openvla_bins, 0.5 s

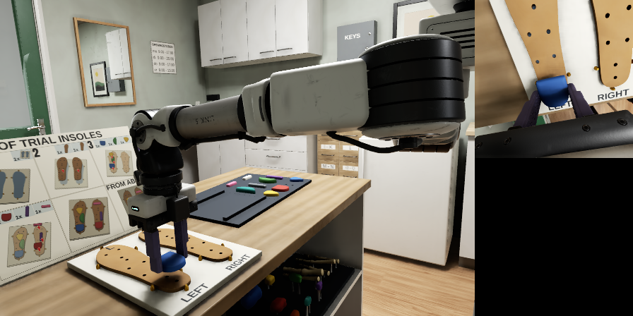R -118 173 567, 5 98 18, 60 -17 78, 47. Base. Camera 327, -5 -98 -18

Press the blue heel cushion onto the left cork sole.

130 146 131 126 128 128 82 128 128 128
